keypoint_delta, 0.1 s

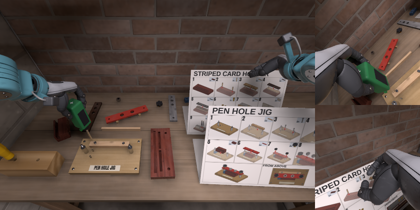R 332 268 435, -45 71 54, 77 0 64, 7, tips 17 31 107, 18 63 108, 6 43 74. L -261 338 317, 3 100 0, -12 1 -99, 34, tips 2 -21 123, 21 -67 125, 5 -72 125. Base. Head 0 45. Camera 1442, 0 70 71, 100 0 0

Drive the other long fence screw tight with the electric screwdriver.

R500500500497500497504500503t500500500i500500500m500500500 L503502501502499514498499486t511458484i499526489m500516494 B500500500
